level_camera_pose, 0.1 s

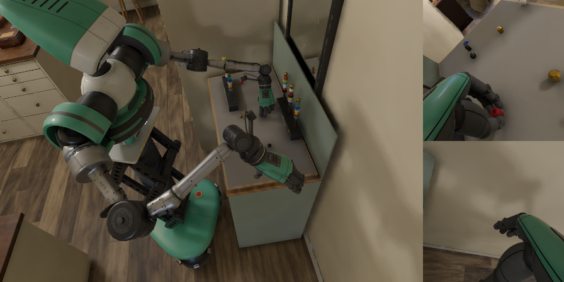R 91 707 391, 0 100 0, 97 0 -23, 96, tips 15 -12 123, 21 106 124, 4 106 125, -13 107 122, -28 104 102. L 116 1035 956, -1 100 -1, 4 1 100, 9, tips 15 -33 125, 24 -57 126, 6 -56 127, -10 -41 66, -21 -39 59. Base. Camera 1865, -11 78 61, 99 14 0
R523677348500600500597500477096t500500500i500500500m500500500r500500500l500500500 L529759489499600499504501600009t500500500i500500500m500500500r500500500l500500500 B500500500

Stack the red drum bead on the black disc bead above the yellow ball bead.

L529757489499600499505501600000t500490497i499503499m500505497r500500499l500500499
